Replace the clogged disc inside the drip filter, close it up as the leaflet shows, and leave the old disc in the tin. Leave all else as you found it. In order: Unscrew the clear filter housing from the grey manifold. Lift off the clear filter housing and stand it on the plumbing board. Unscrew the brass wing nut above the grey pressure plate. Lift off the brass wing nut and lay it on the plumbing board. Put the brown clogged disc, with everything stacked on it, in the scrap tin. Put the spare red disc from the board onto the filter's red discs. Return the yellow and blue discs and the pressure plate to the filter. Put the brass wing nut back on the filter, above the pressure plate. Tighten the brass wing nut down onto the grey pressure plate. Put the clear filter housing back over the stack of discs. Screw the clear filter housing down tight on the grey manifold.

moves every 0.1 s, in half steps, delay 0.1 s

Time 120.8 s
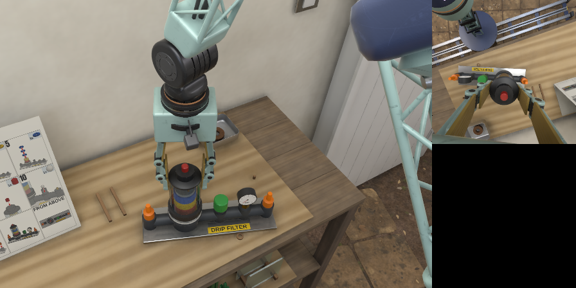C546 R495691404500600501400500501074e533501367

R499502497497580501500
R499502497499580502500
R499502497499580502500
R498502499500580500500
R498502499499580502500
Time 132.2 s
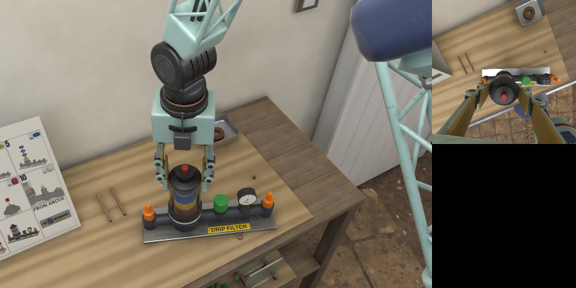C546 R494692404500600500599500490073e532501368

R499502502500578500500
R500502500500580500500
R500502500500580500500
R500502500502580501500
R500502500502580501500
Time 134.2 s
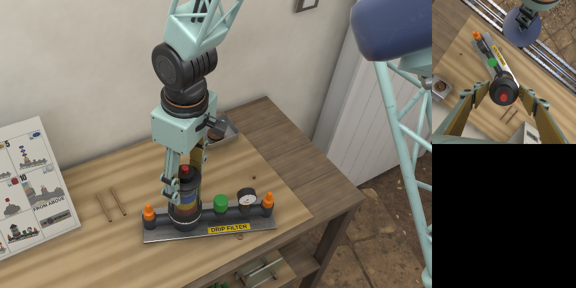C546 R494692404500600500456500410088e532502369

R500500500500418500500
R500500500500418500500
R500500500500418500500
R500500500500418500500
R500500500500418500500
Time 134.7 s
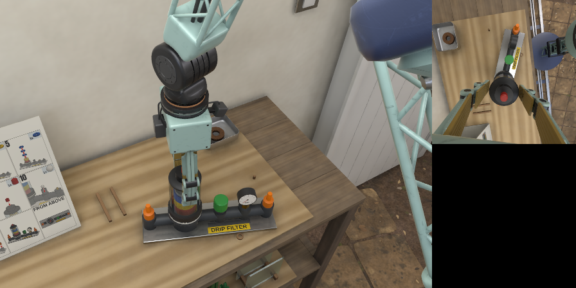C546 R494692404500600500532500405088e532502368

R500500500500420500500
R500500500500420500500
R500500500500420500500
R500500500500422500500
R500500500500422500500
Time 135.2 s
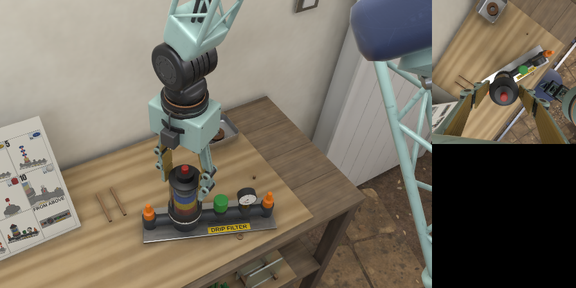C546 R494692404500600500589500455088e532502368

R500500500500422500500
R500500500500422500500
R500500500500422500500
R500500500500422500500
R500500500500422500500
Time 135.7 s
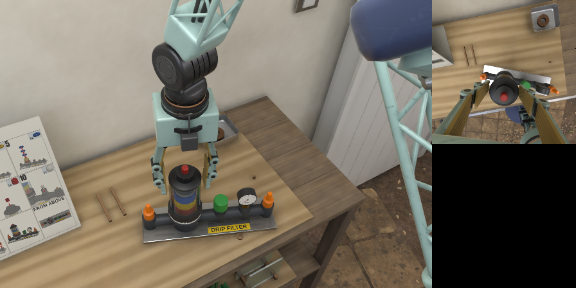C546 R494692404500600500596500528088e532502368

R500500500500422500500
R499500502500420500500
R499500502500420500500
R500500500500422500500
R501500498500422500500
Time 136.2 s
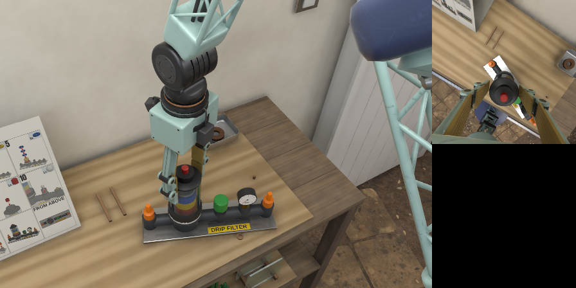C546 R494692404500600500551500586088e532502369

R500500500500422500500
R500500500500422500500
R500500500500420500500
R500500500502420501500
R500500500502422501500
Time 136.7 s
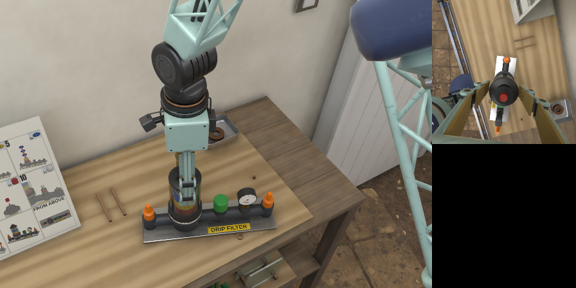C546 R494692404500600500478500598088e532502369

R500500500500422500500
R500500500500422500500
R500500500500422500500
R500500500500422500500
R500500500500422500500
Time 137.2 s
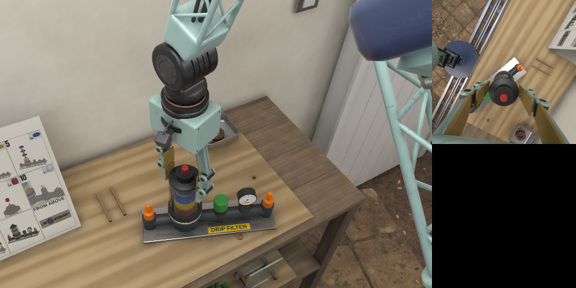C546 R494692404500600500417500556088e532502369

R500500500500422500500
R500500500500422500500
R500500500500422500500
R500500500500420500500
R500500500500418500500
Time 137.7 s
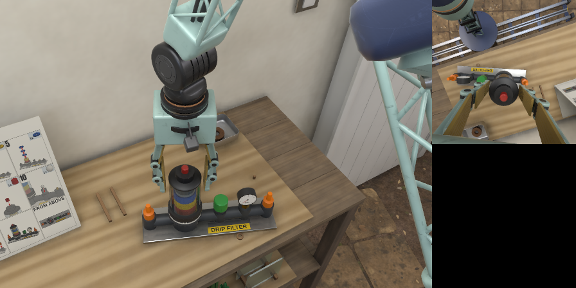C546 R494693404500600500401500485088e532502369

R500500500500432500460
R500500500500464500460
R500500500500490500460
R500500500500500500460
R500500500500502500490
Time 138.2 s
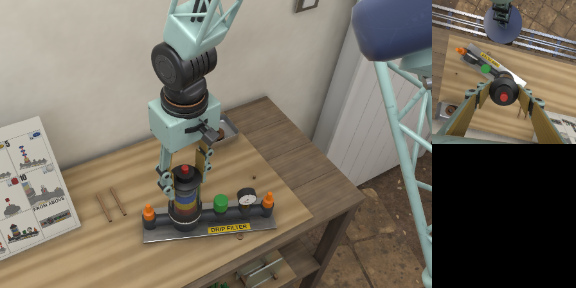C546 R495692404500600500420500440073e532502369

R500500500500502500490
R500500500500502500490
hold
hold
hold
hold
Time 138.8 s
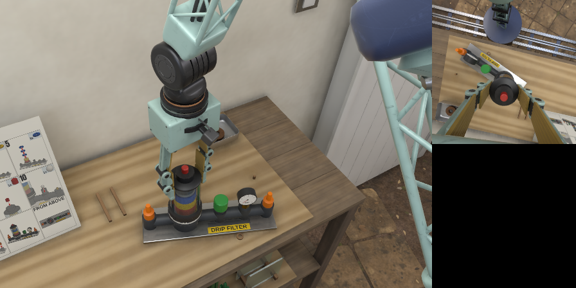C546 R495692404500600500419500441073e532502369

R500502500502534501500
R500502500502570501500
R500502500500582500500
R500502500497580501500
R500502500499580502500
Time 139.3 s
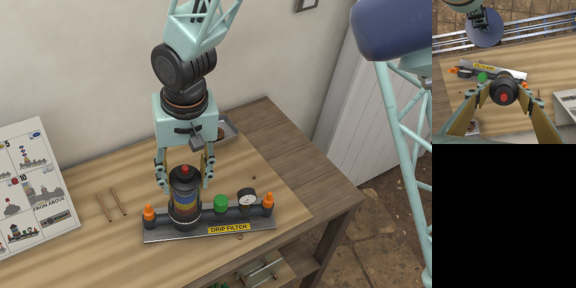C546 R494692404500600500401500485073e532502368

R500502500500580500500
R500502500500580500500
R500502500500580500500
R500502500500580500500
R500502500500580500500
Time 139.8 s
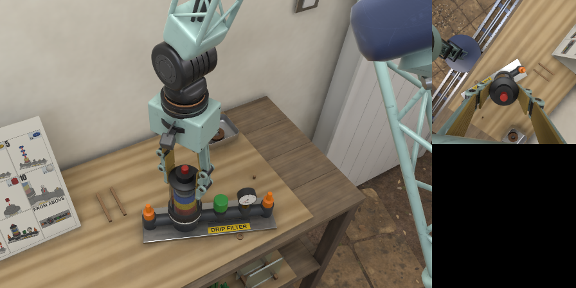C546 R494692404500600500418500558073e532502369

R500502500500578500500
R500502500500578500500
R500502500500578500500
R500502500500580500500
R500502500500580500500
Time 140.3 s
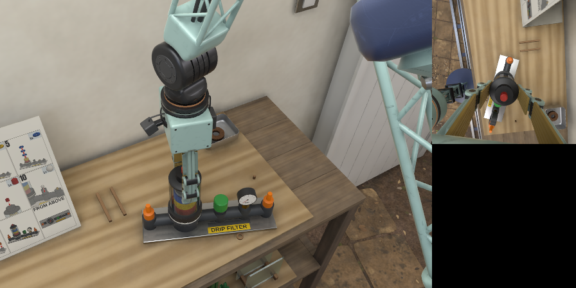C546 R494692404500600500480500598073e532502369

R500502500500580500500
R500502500500578500500
R500502500500578500500
R500502500500578500500
R500502500500578500500
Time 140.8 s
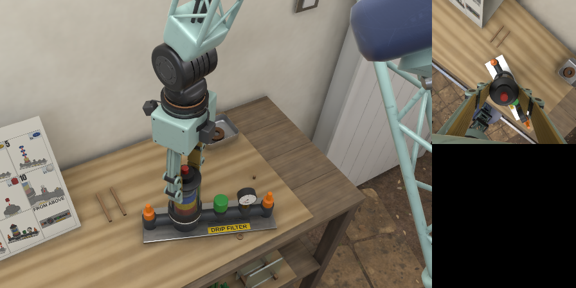C546 R494693404500600500553500585073e532502369

R500502500500580500500
R500502500500578500500
R500502500500578500500
R500502500500578500500
R500502500499580502500
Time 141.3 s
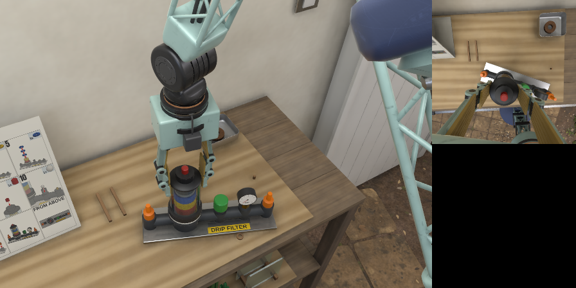C546 R494693404500600500597500526073e532502368

R500502500499580502500
R500502500500578500500
R500502500500578500500
R500502500500580500500
R500502500500580500500
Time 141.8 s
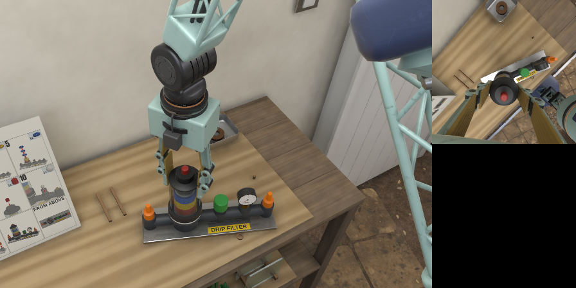C546 R494693404500600500588500453073e532502369

R500502500500580500500
R500502500500580500500
R500502500500580500500
R500502500500580500500
R500502500501582503500
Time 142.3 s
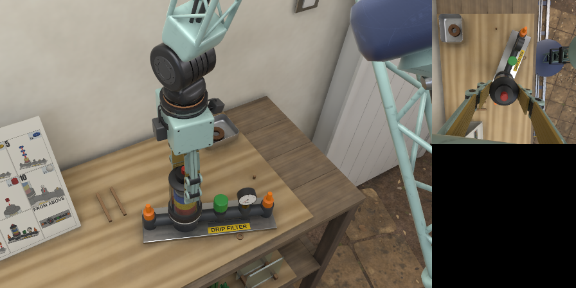C546 R494693404501600500531500405073e531502369

R500502500501582503500
R500502500500582500500
R500502500501582498500
R500502500500572500515
R498502499500542500500
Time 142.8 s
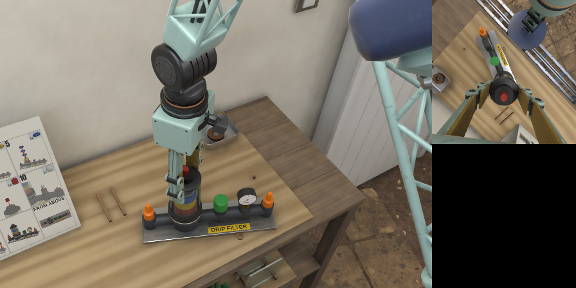C546 R495693404500600500456500410073e532502369

hold
R500500500
R502500501500488500500
R500500500500458500500
R500500500500430500500
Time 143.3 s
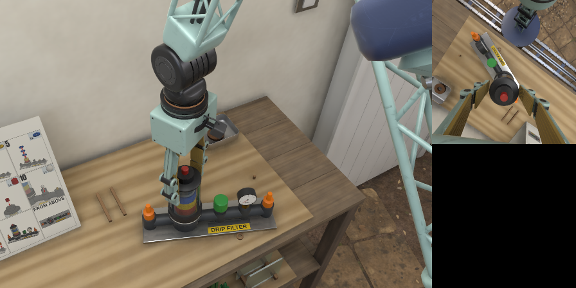C546 R494693404500600500452500413088e531502369

R500500500500418500500
R500500500500418500500
R500500500500418500500
R500500500500418500500
R499500502500420500500
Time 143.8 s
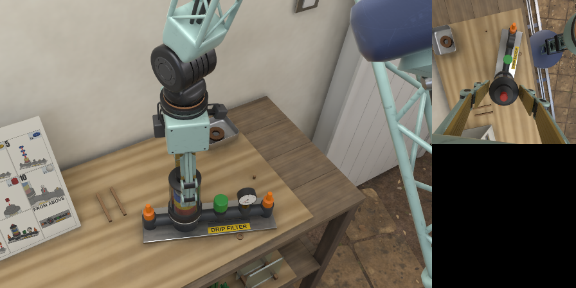C546 R494693404500600500526500404088e531502369

R500500500500422500500
R500500500500422500500
R500500500500422500500
R500500500500432500460
R500500500500460500460
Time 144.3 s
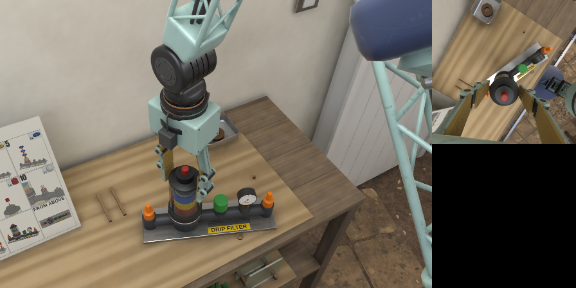C546 R494693404500600500585500447088e531502369

R500500500500488500460
R500500500500500500460
R500500500500502500490
R500500500500502500490
R500500500500512500490
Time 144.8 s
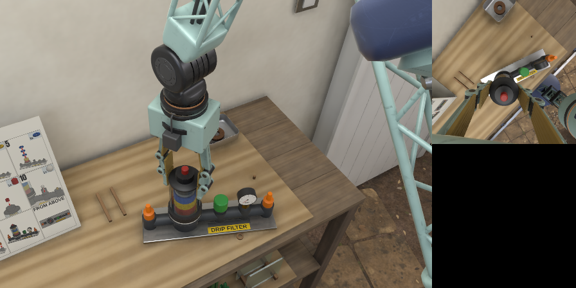C546 R494693404500600500590500457073e531502369

R500500500500540500500
R500500500500568500500
R500500500500578500500
R500500500499578502500
R500500500499578502500
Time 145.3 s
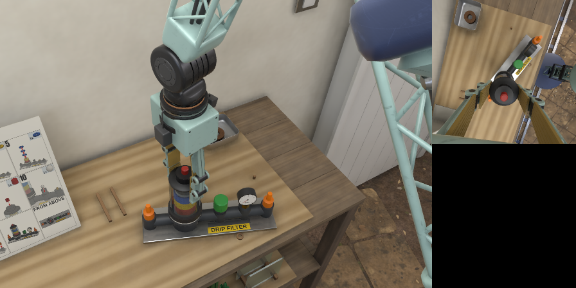C546 R494693404501600500557500418073e531502369

R500500500500580500500
R500500500500582500500
R500500500500582500500
R500500500500582500500
R500500500500582500500
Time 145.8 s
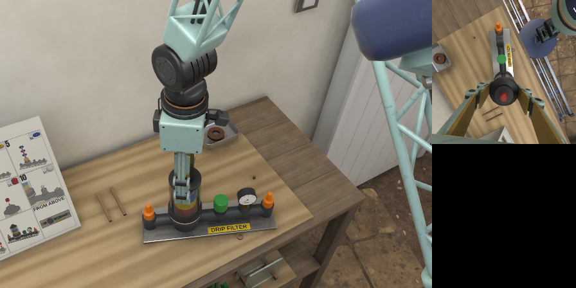C546 R494693404500600500485500401073e531502369

R500500500500574500500
R498500496499546502500
R499502497498522503460
R501500494499510502490
R503502495499506502490
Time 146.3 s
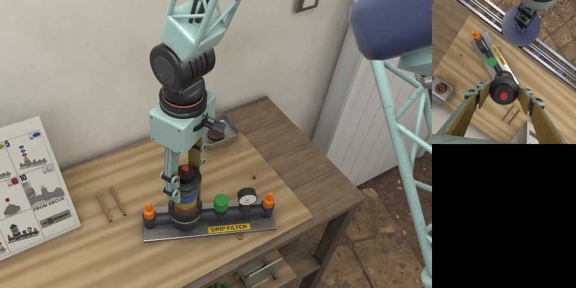C546 R494693405500600500447500415074e531502369

R503502495499504502490
hold
R501502494498504499500
hold
hold
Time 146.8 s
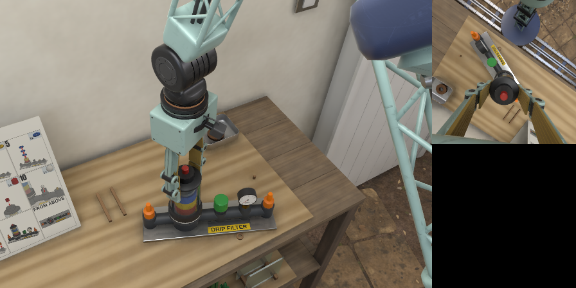C546 R494693405500600501446501416074e531502369

R501502494498500499521
hold
hold
hold
R500500500499500502500
